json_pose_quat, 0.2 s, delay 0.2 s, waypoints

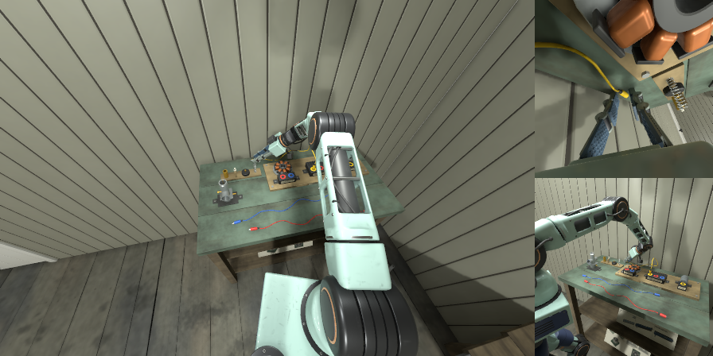R 668 294 23, 3 72 -70, -100 4 0, 25. Base. Camera -5 145 683, 63 9 -77, 14 -99 0
{"arm": {"position": [0.668, 0.294, 0.023], "rotation": [0.281, -0.639, 0.662, 0.271], "gripper": 0.025}, "base": [0.000, 0.000, 0.000]}

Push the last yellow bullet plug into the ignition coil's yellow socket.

{"arm": {"gripper": 0.000}}
